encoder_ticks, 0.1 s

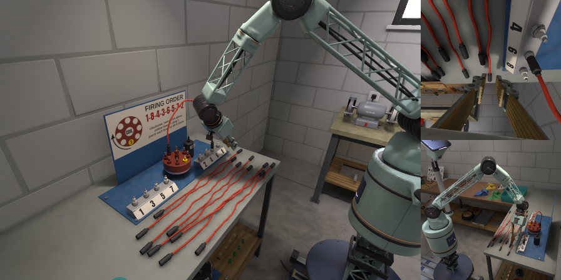R joints -24 52 98 -39 59 -25, 752 124 86, -6 -62 -78, 98 -18 6, 27. Torso joints 143. Base. Camera 249 1042 661, 51 -73 -47, -81 -58 2
1772,2641,3161,1602,2717,1769,27,143,0,0,2048

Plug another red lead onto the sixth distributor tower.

1743,2690,3138,1545,2796,1767,27,143,0,0,2048
